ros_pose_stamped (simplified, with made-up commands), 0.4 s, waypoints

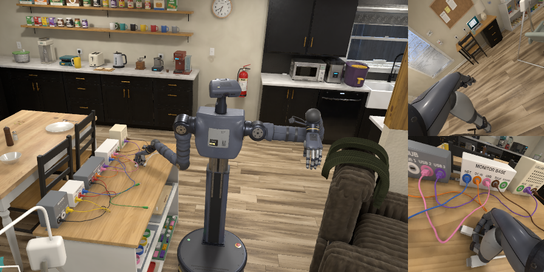R -180 -605 -4, 32 -14 -94, -41 -91 0, 0, tips 18 37 106, 19 54 108, 6 44 74, -10 40 65, -21 39 59. L 410 452 472, 0 0 -100, -100 0 0, 96, tips 15 12 123, 21 -106 124, 4 -106 125, -13 -107 122, -28 -104 102. Base. Camera 1800 85 1198, -90 -9 -42, -12 99 4
right_pose: {position: {x: -0.1797, y: -0.6050, z: -0.0041}, orientation: {x: 0.962, y: -0.208, z: 0.176, w: 0.037}}
right_gripper: {position: 0.0000}
right_thumb: {thumb_x: 0.0176, thumb_y: 0.0367, thumb_z: 0.1060}
right_index: {index_x: 0.0188, index_y: 0.0538, index_z: 0.1078}
right_middle: {middle_x: 0.0065, middle_y: 0.0435, middle_z: 0.0735}
right_ring: {ring_x: -0.0099, ring_y: 0.0399, ring_z: 0.0654}
right_little: {little_x: -0.0214, little_y: 0.0390, little_z: 0.0592}
left_pose: {position: {x: 0.4101, y: 0.4521, z: 0.4722}, orientation: {x: 0.707, y: -0.707, z: 0.000, w: 0.000}}
left_gripper: {position: 0.0960}
left_thumb: {thumb_x: 0.0150, thumb_y: 0.0120, thumb_z: 0.1231}
left_index: {index_x: 0.0211, index_y: -0.1057, index_z: 0.1242}
left_middle: {middle_x: 0.0040, middle_y: -0.1062, middle_z: 0.1253}
left_ring: {ring_x: -0.0126, ring_y: -0.1069, ring_z: 0.1215}
left_little: {little_x: -0.0282, little_y: -0.1044, little_z: 0.1022}
base: {forward: 0.0000, left: 0.0000, turn_left: 0.000}

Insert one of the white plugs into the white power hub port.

right_pose: {position: {x: -0.1794, y: -0.6047, z: 0.0009}, orientation: {x: 0.962, y: -0.208, z: 0.176, w: 0.037}}
right_thumb: {thumb_x: 0.0176, thumb_y: 0.0397, thumb_z: 0.1050}
right_index: {index_x: 0.0189, index_y: 0.0506, index_z: 0.1065}
right_middle: {middle_x: 0.0065, middle_y: 0.0436, middle_z: 0.0689}
right_ring: {ring_x: -0.0099, ring_y: 0.0400, ring_z: 0.0608}
right_little: {little_x: -0.0209, little_y: 0.0400, little_z: 0.0549}
left_pose: {position: {x: 0.4102, y: 0.4520, z: 0.4723}, orientation: {x: 0.707, y: -0.707, z: 0.000, w: 0.000}}
